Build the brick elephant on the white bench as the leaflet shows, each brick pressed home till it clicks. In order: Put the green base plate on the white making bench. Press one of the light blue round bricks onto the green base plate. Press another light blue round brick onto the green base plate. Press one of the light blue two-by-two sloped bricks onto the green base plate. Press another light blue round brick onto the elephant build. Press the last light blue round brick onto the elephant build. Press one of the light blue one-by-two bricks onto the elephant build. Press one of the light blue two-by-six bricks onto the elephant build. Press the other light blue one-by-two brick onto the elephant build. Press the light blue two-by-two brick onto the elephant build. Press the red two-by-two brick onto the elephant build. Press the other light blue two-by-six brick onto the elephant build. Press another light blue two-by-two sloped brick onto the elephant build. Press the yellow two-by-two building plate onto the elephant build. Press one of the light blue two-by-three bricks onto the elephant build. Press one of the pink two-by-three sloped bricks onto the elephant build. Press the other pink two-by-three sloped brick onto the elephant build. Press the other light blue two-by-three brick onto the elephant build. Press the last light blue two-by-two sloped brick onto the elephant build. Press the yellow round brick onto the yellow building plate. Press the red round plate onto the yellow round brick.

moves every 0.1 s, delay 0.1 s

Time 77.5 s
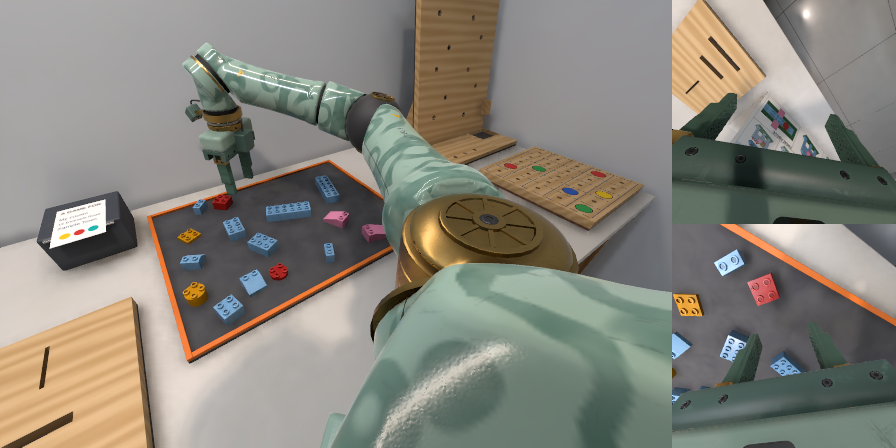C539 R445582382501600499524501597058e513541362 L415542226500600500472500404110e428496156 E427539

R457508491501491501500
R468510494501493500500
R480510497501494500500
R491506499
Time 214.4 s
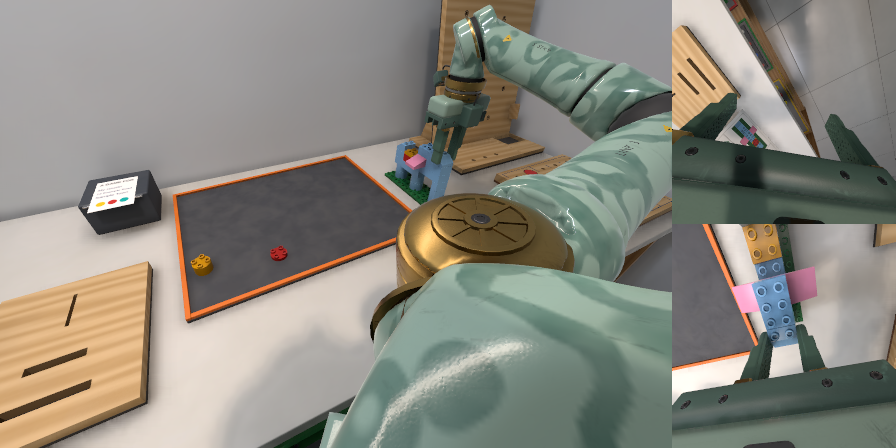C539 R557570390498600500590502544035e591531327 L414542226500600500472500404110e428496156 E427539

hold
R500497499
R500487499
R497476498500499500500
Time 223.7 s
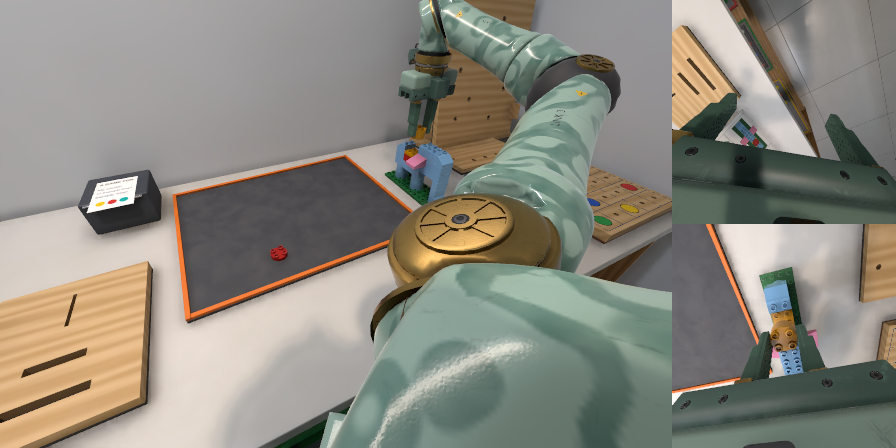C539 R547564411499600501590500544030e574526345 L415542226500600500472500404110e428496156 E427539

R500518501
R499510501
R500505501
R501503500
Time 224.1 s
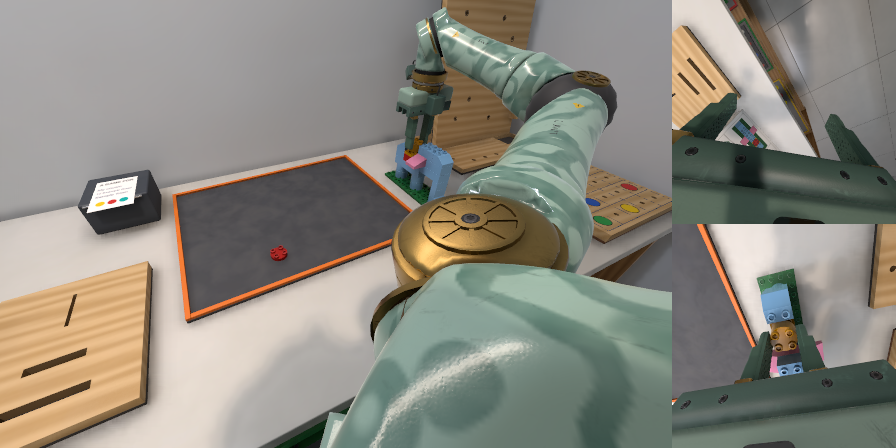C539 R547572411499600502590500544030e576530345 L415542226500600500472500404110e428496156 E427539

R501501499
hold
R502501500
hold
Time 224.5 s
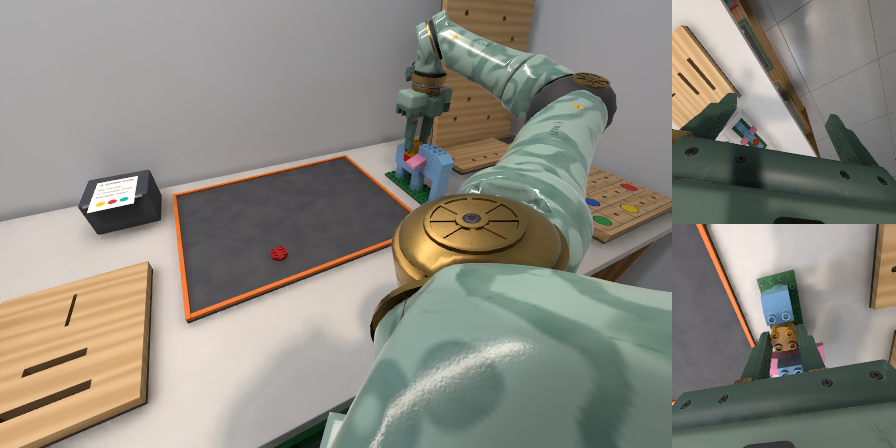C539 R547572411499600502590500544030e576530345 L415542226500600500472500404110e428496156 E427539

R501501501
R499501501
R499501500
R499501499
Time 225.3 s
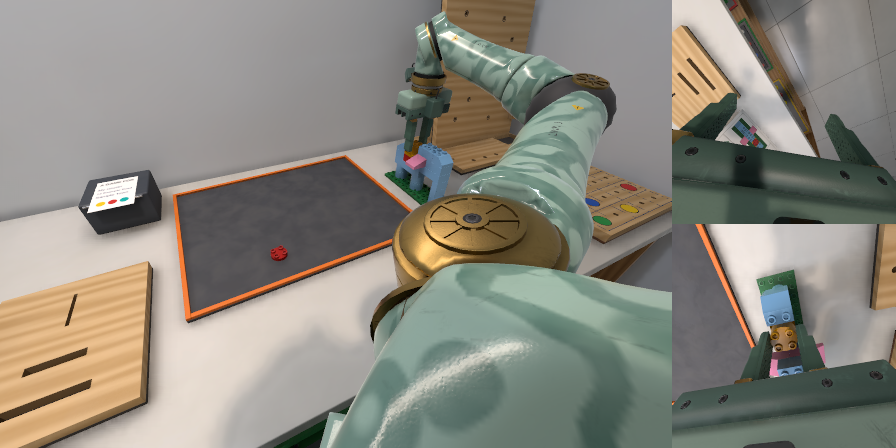C539 R547573411499600502590500544030e576531345 L415542226500600500472500404110e428496156 E427539

R500508500
hold
R501505500
R501502500
R501501500
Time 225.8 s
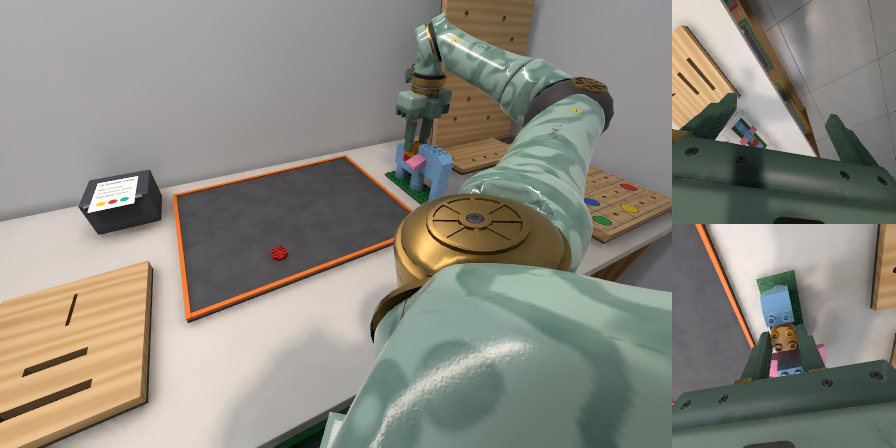C539 R547573412499600502590500544030e576532345 L415542226500600500472500404110e428496156 E427539

hold
hold
R500501500500500500528
hold
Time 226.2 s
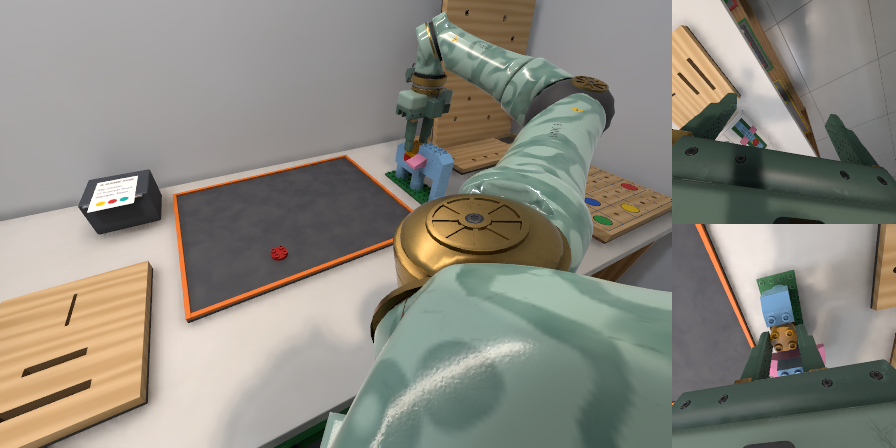C539 R547573411499600502590500544030e576531345 L415542226500600500472500404110e428496156 E427539

hold
hold
R501497499
R501487499
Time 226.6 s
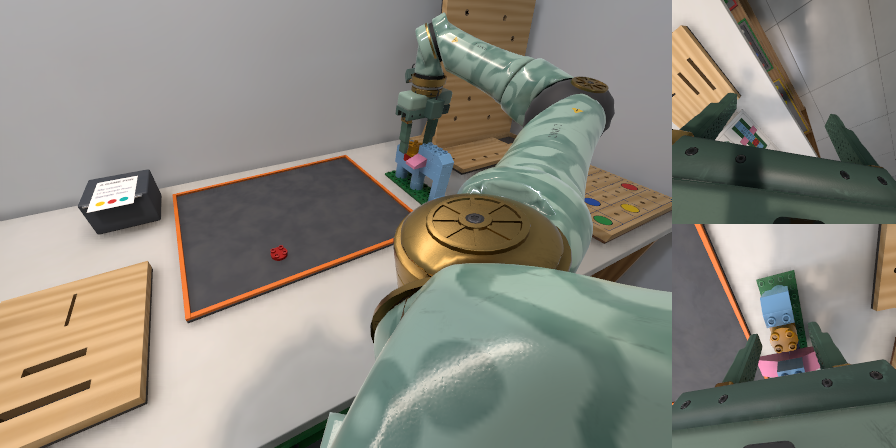C539 R547573411499600502590500544058e576532345 L415542226500600500472500404110e428496156 E427539

R499475498
R492467492
R483466484500498500500e498485499
R472477474e502494497
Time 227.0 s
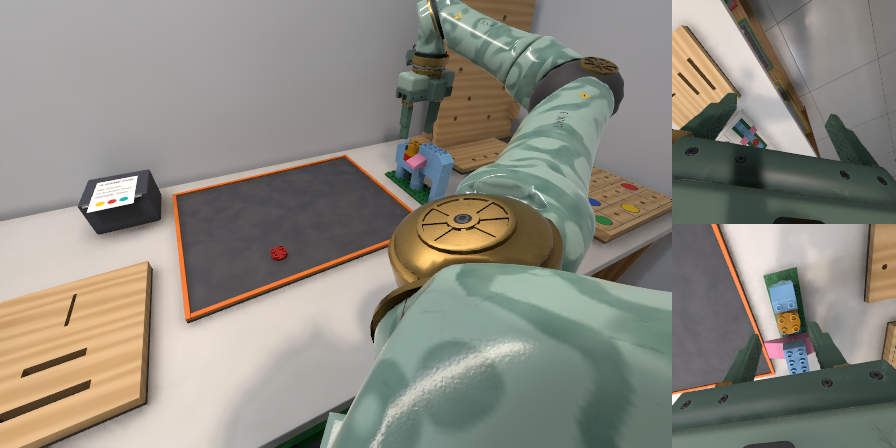C539 R545562409499600502590500544058e575526344 L415542226500600500472500404110e428496156 E427539

R464492467499498500500e504501497
R459500463499498500500e503506499
R459503463499498500500e501508501
R460508463499498501500e498512505
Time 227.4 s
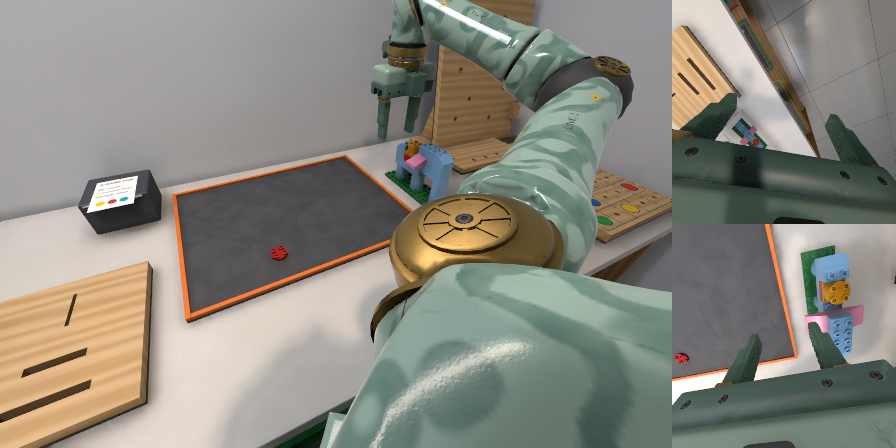C539 R529558394500600502588499547058e576526343 L415542226500600500472500404110e428496156 E427539

R460513463499498501500e495516508
R460515464499498501500e491516510
R461517464499498500500e487514512
R461518464499497500500e484515514
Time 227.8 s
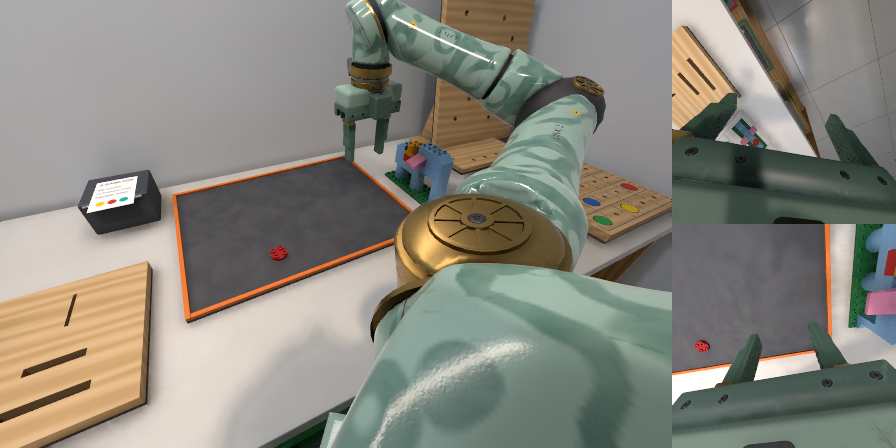C539 R512564379500600501587500550058e574531346 L415542226500600500472500404110e428496156 E427539

R460519463
R461519464499498501500
R462520465499498501500
R462520465499498501500
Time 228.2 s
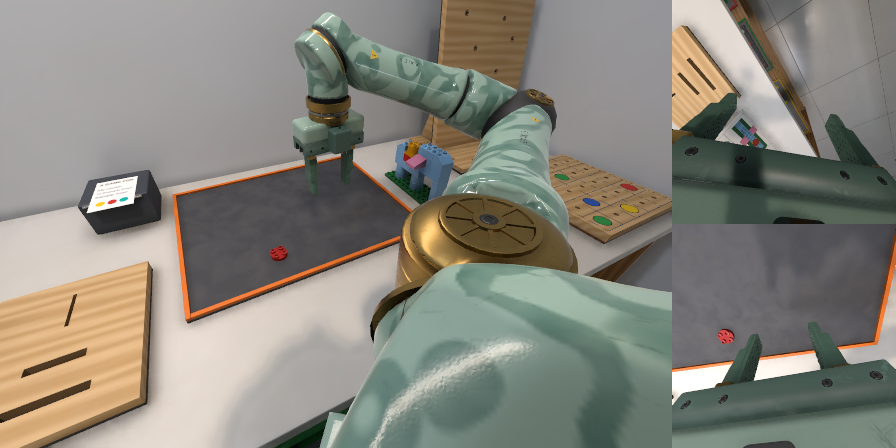C539 R495573363500600501585499553058e566537352 L415542226500600500472500404110e428496156 E427539

R461521465499497501500
R463522466
R467522469499498501500
R476520477499498501500
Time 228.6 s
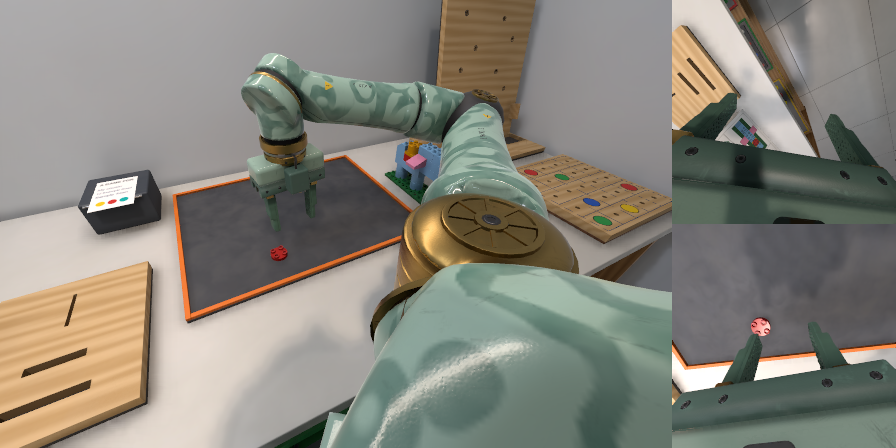C539 R480582348501600500583499555058e552539359 L415542226500600500472500404110e428496156 E427539

R486517486
R494510493500499501500
hold
R500500499
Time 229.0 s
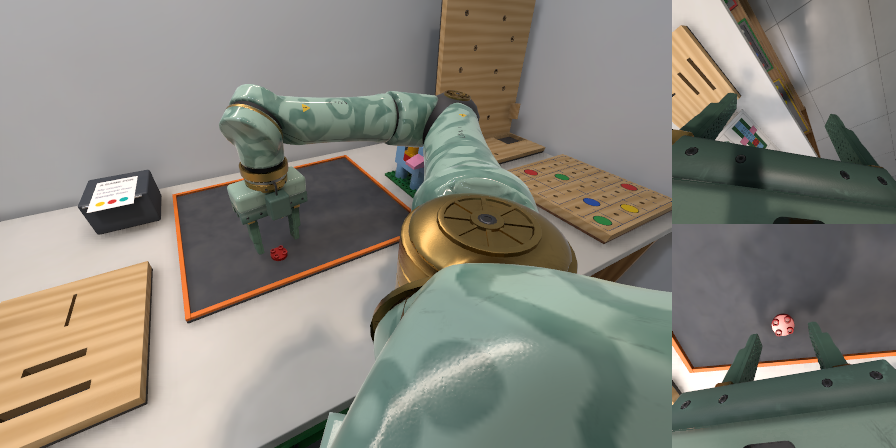C539 R474588343500600500582500557058e544540361 L415542226500600500472500404110e428496156 E427539

hold
R500501500
R500507500
R500513500
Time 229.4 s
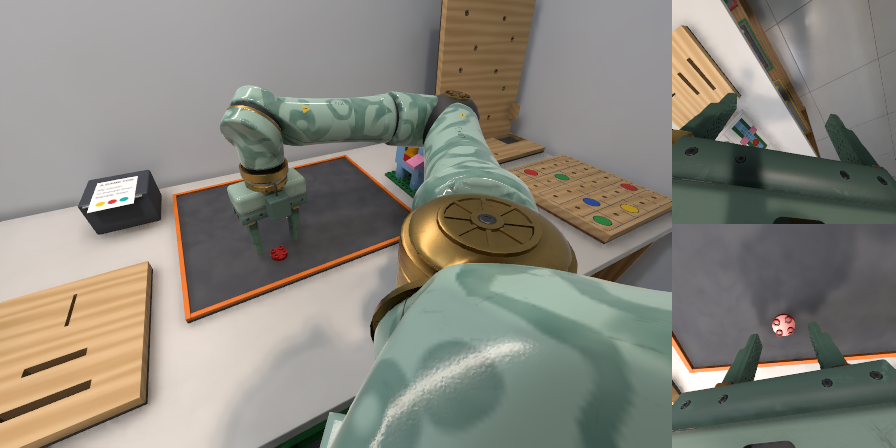C539 R474589343500600500582500557058e544540361 L415542226500600500472500404110e428496156 E427539

R501515500
R501513500
R500508500
R500504500
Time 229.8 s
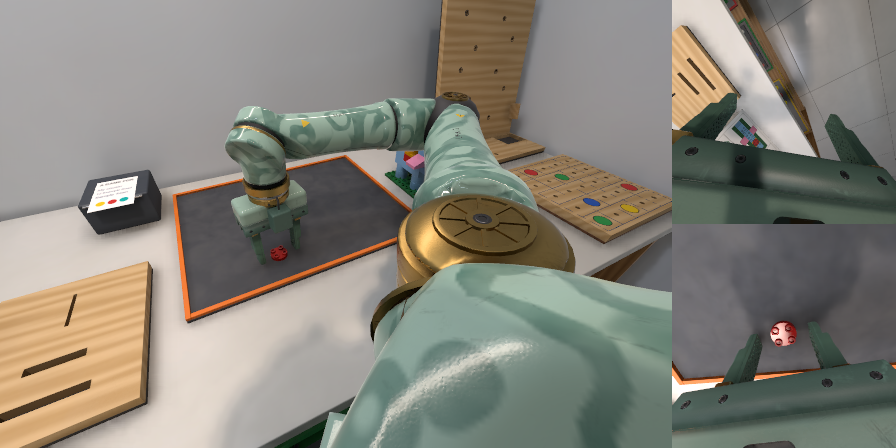C539 R474595343500600500582500557058e544540361 L415542226500600500472500404110e428496156 E427539

hold
hold
R500499500500500500460
R500499500500500500460
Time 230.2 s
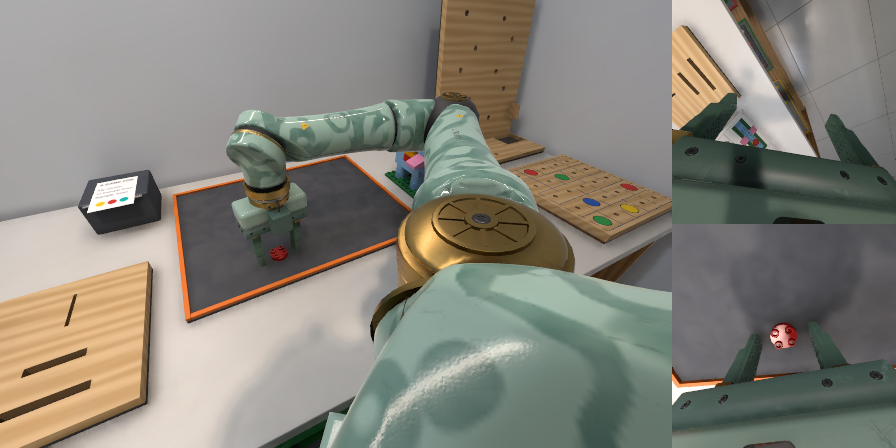C539 R474596343500600500582500557058e544540361 L415542226500600500472500404110e428496156 E427539

R501499499500500500460
R501499499500500500490
R500499500500500500490
R500500500500500500490
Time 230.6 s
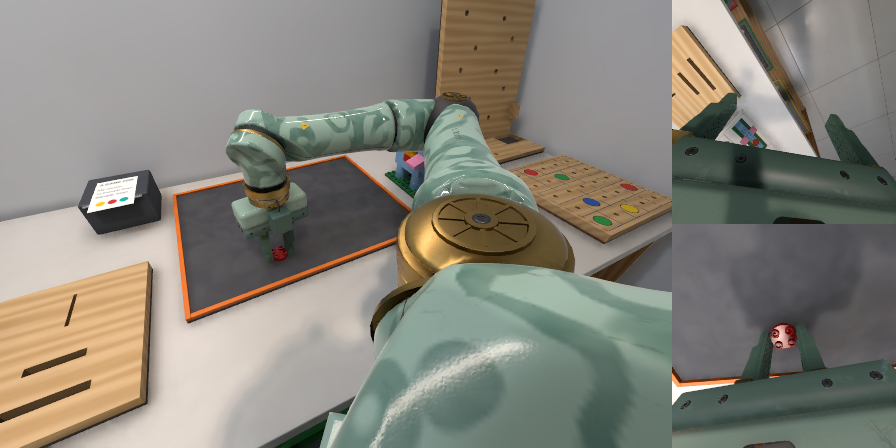C539 R474596343500600500582500557030e544540361 L415542226500600500472500404110e428496156 E427539

hold
hold
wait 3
R501487500
R502474501
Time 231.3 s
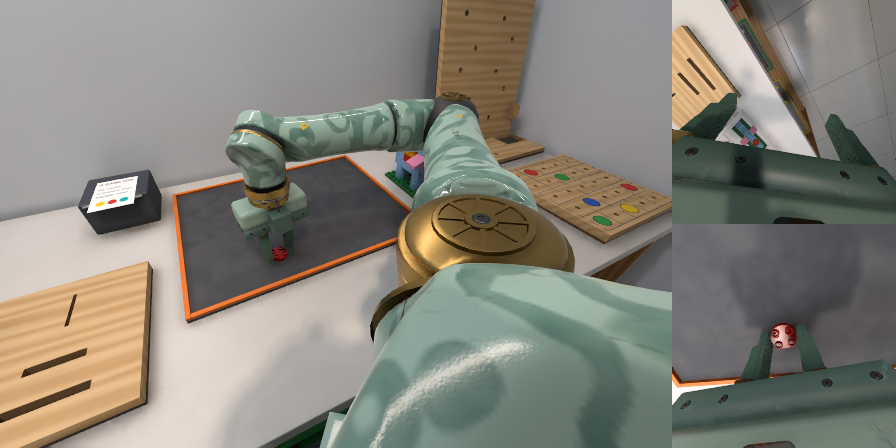C539 R474596343500600500582500557030e544540361 L415542226500600500472500404110e428496156 E427539

R509465508
R518463516500502500500
R528468524e526500492
R535475531500502499500
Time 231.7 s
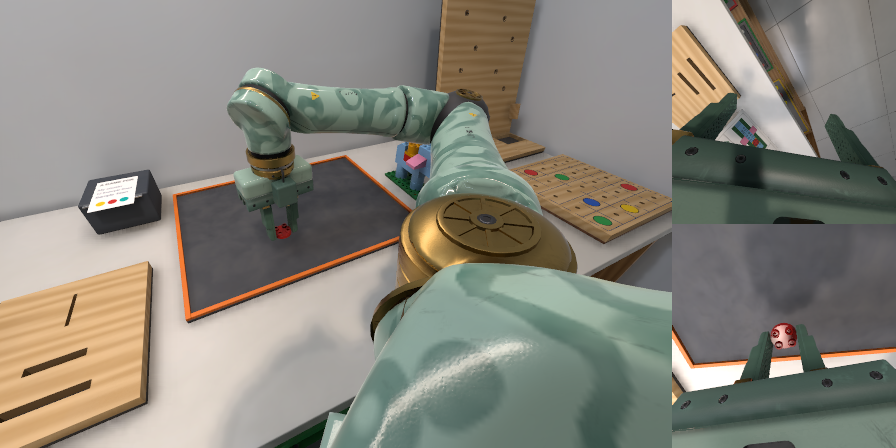C539 R478582347499600500583501556031e549539360 L415542226500600500472500404110e428496156 E427539

R538479534500502499500
R539481534500502499500
R538481533500503499500
R539481535e522491486
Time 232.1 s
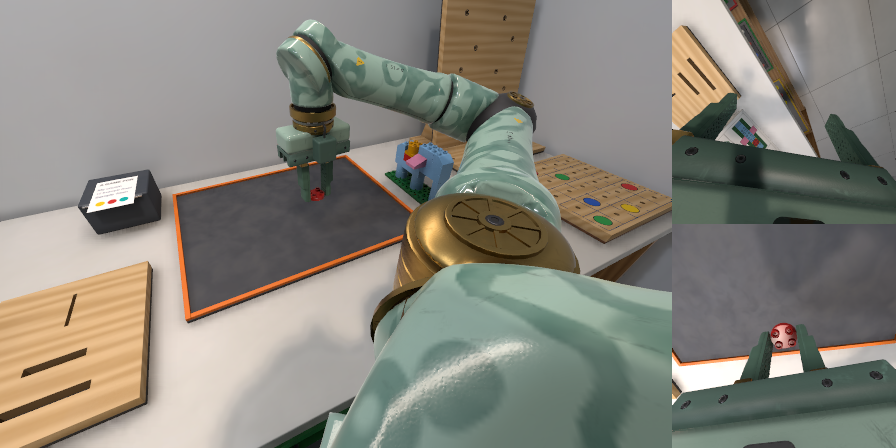C539 R493572361499600499584501554031e563538354 L415542226500600500472500404110e428496156 E427539

R539482535501502499500e520491486
R539483535501502499500
R539484535501502499500
R540485535501502499500
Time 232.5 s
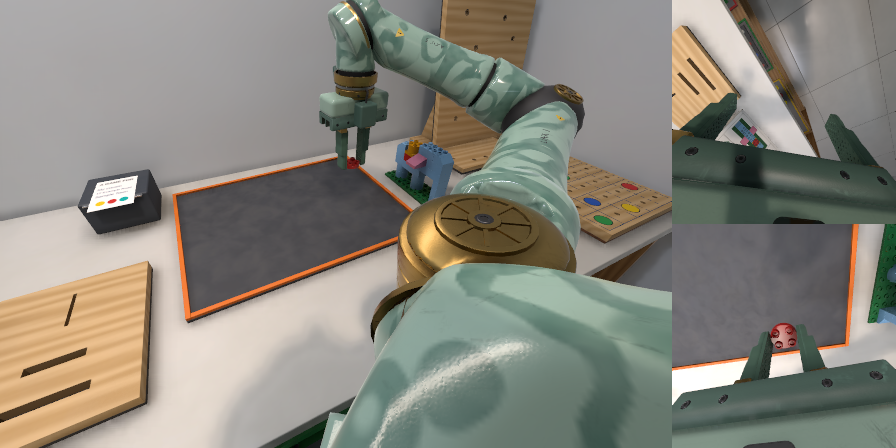C539 R509564376499600499586501551031e572534348 L415542226500600500472500404110e428496156 E427539

R541487535501502499500
R541490536501502499500
R540495537501502499500
R540501536501502499500
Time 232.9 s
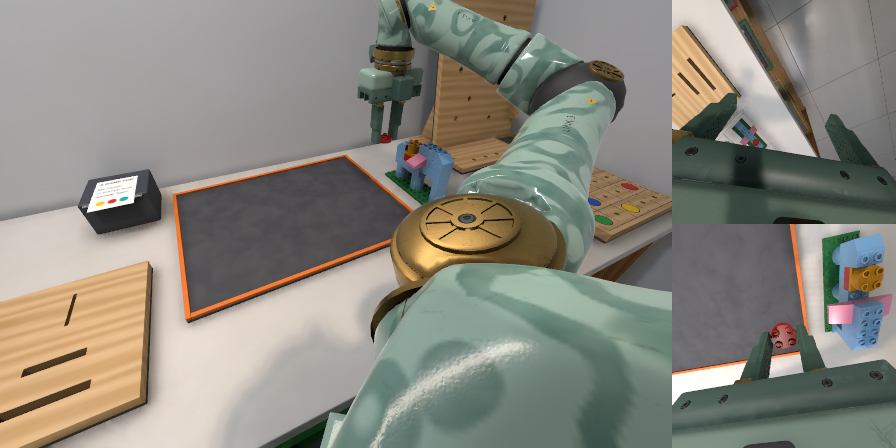C539 R526558392499600499588501548031e576526344 L415542226500600500472500404110e428496156 E427539

R540505535501502499500
R537507532501502499500
R527510524501502499500
R517513515
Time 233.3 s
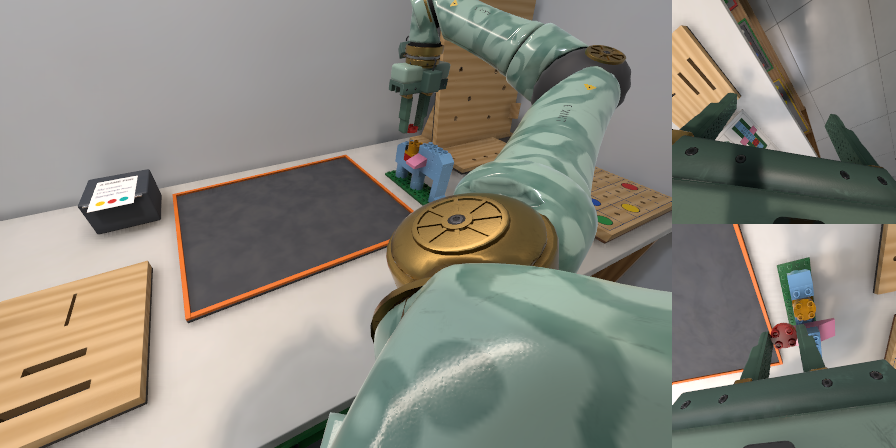C539 R543560407499600499589501545031e574523344 L415542226500600500472500404110e428496156 E427539

R508509507500501499500
R503503502
hold
hold
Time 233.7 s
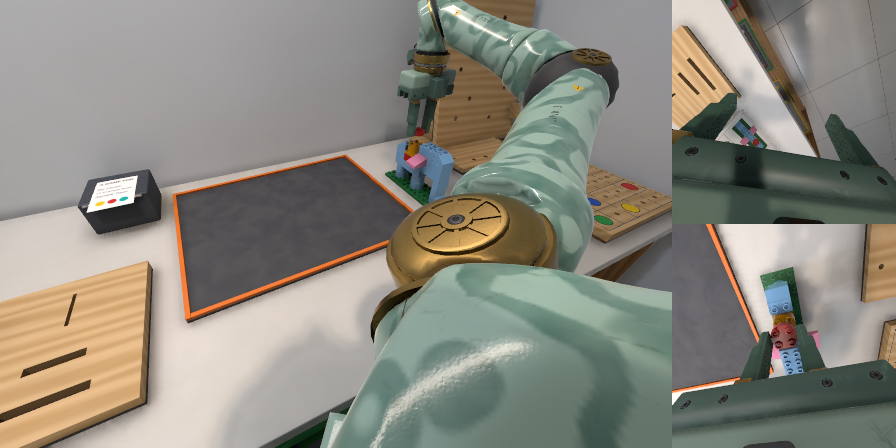C539 R547564411500600499590500544031e573524345 L415542226500600500472500404110e428496156 E427539

R501503500501500501500e503507500
R501507500502500502500
R501507500
R500506500
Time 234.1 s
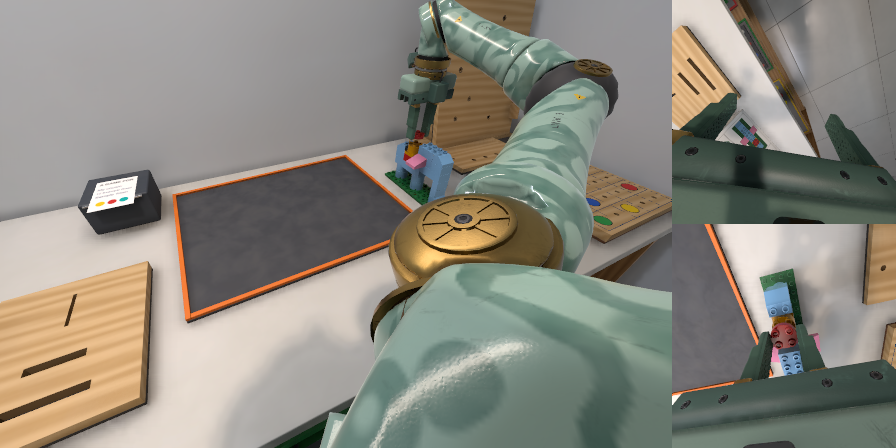C539 R547566411498600501590501544031e574527345 L415542226500600500472500404110e428496156 E427539

R500507500
R500507500
R501505499
R501503499
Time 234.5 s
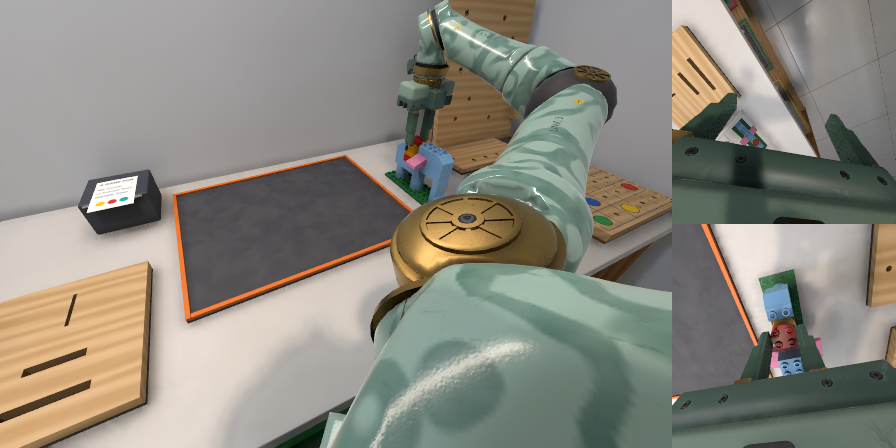C539 R547569411498600501590501544031e575529345 L415542226500600500472500404110e428496156 E427539

hold
R501501499
hold
R502501501
R501501502
R499501501
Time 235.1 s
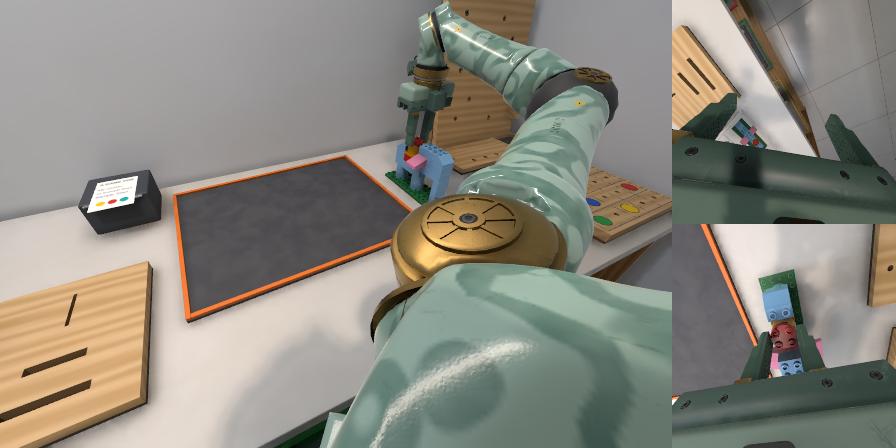C539 R547569411498600501590501544031e575529345 L415542226500600500472500404110e428496156 E427539

hold
R499501499
R500502498
R501504499
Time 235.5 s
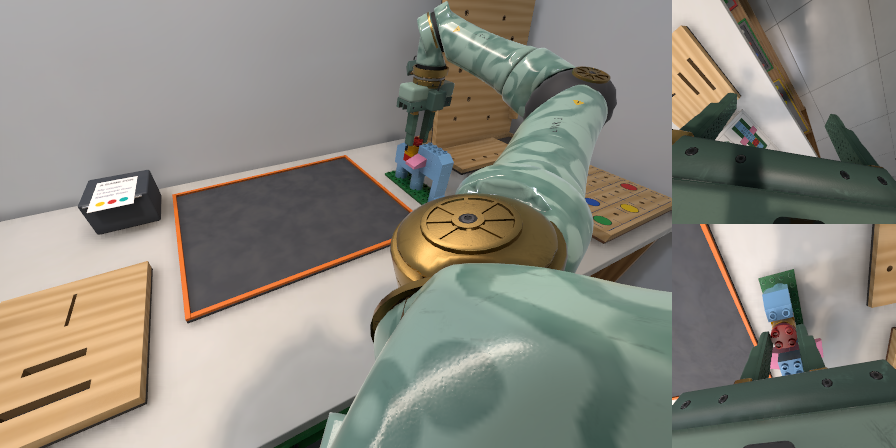C539 R547569411498600501590501544031e575529345 L415542226500600500472500404110e428496156 E427539

R501507500
R501510500
hold
hold
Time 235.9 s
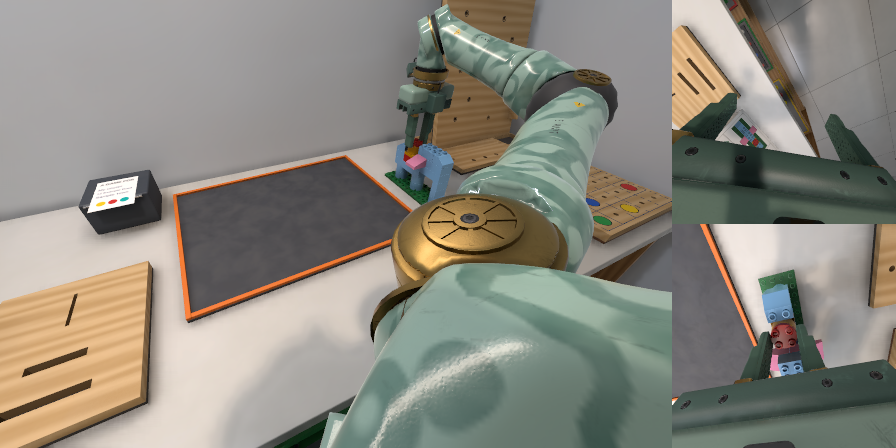C539 R547570411498600502590501544030e576530345 L415542226500600500472500404110e428496156 E427539

R500504500
R500501500
hold
hold
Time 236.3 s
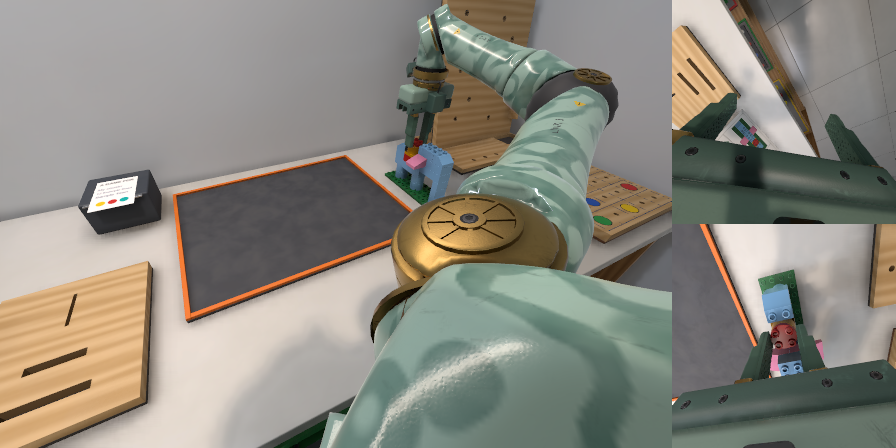C539 R547570411498600502590501544030e576529345 L415542226500600500472500404110e428496156 E427539

R501501500500500500528
hold
hold
hold
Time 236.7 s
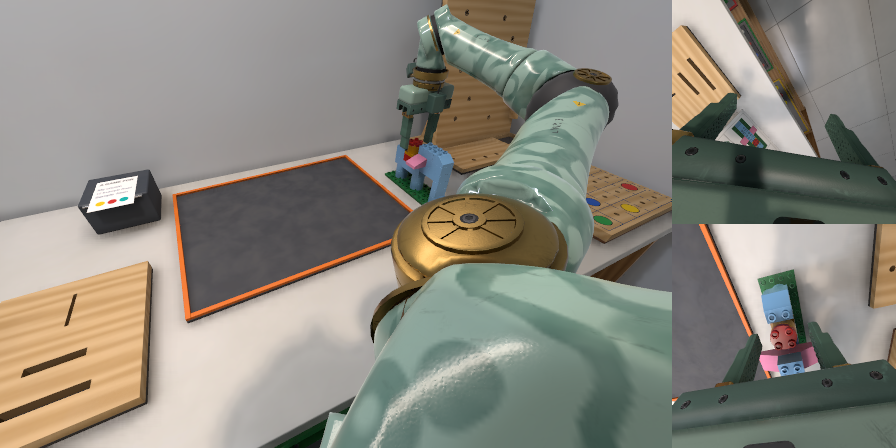C539 R547571411498600501590501544058e576529344 L415542226500600500472500404110e428496156 E427539

R500497500
R500489500
R500479499
R500467495e497485499
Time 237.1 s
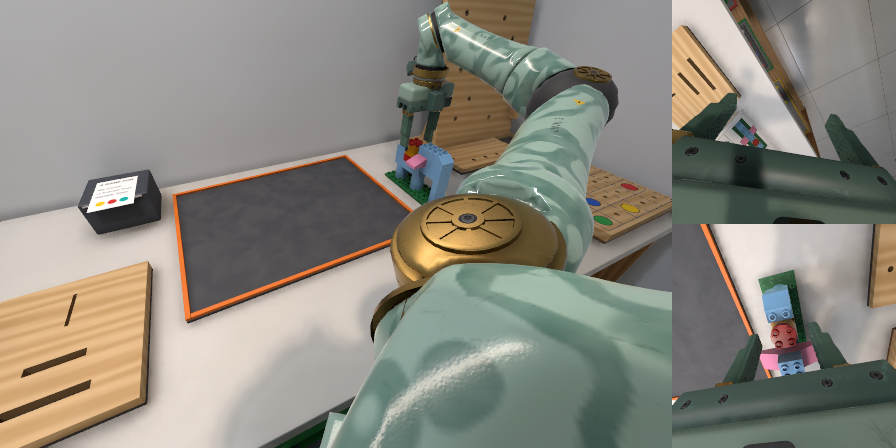C539 R547569411498600501590501544058e575528345 L415542226500600500472500404110e428496156 E427539

R499460489500500500540e499481496
R496463478e506482489
R494470467
R494476463
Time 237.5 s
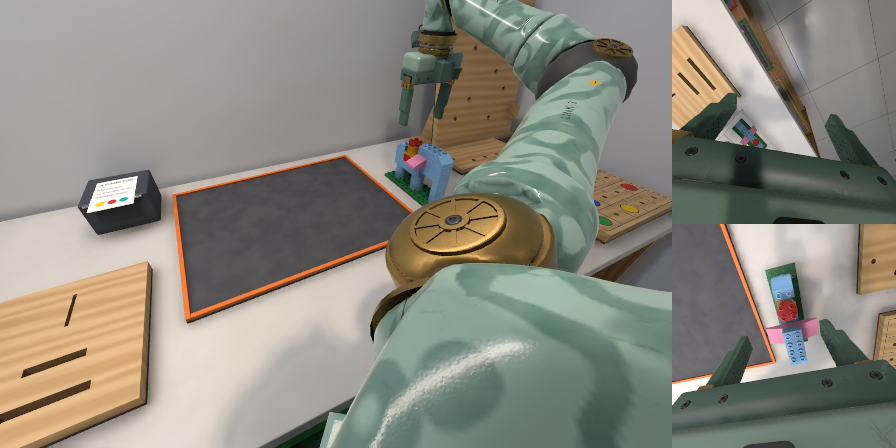C539 R546554406498600502590501544098e576521342 L415542226500600500472500404110e428496156 E427539

R494479464
R495484471
R497490480
R499495490
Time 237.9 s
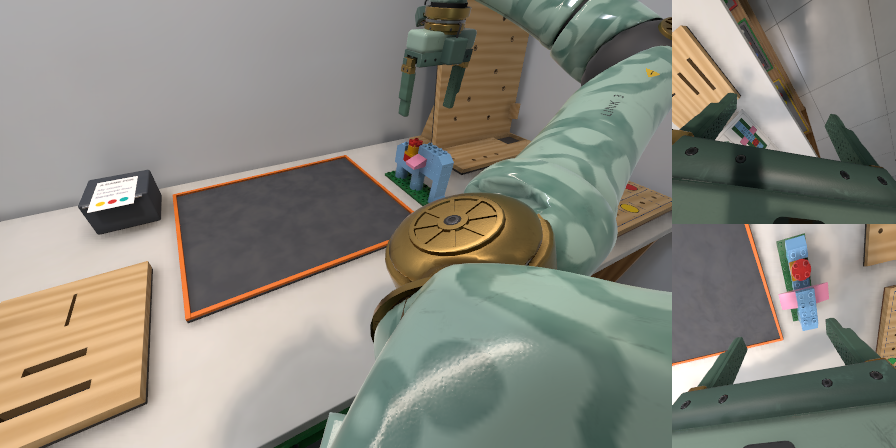C539 R544544392499600502590500544098e582516334 L415542226500600500472500404110e428496156 E427539

R500498497
hold
hold
hold
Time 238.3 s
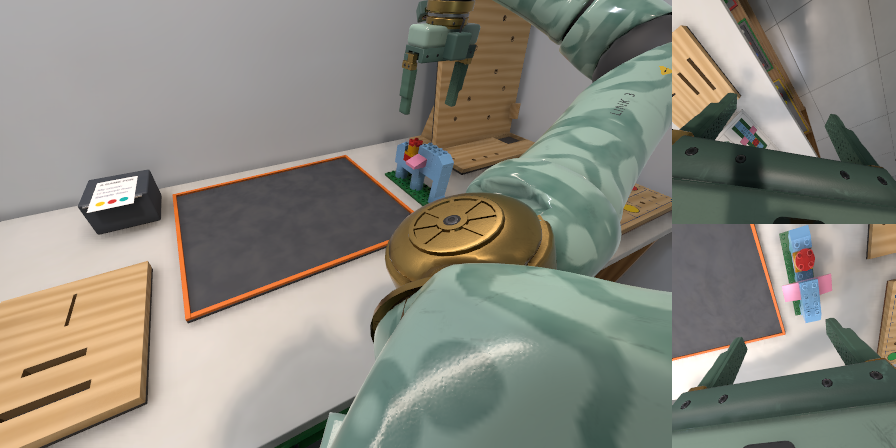C539 R543543389498600501590501544098e582515333 L415542226500600500472500404110e428496156 E427539

hold
hold
hold
hold
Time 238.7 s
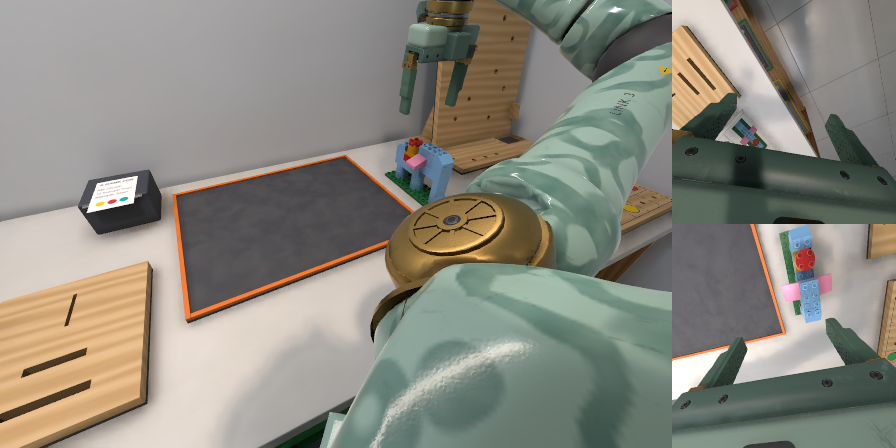C539 R543543389498600501590501544098e582515333 L415542226500600500472500404110e428496156 E427539

hold
hold
hold
hold
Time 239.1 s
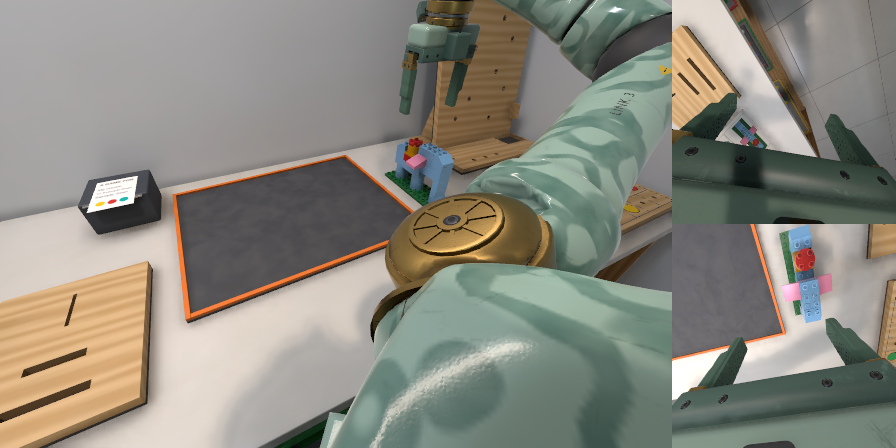C539 R543543389498600501590501544098e582515333 L415542226500600500472500404110e428496156 E427539

done
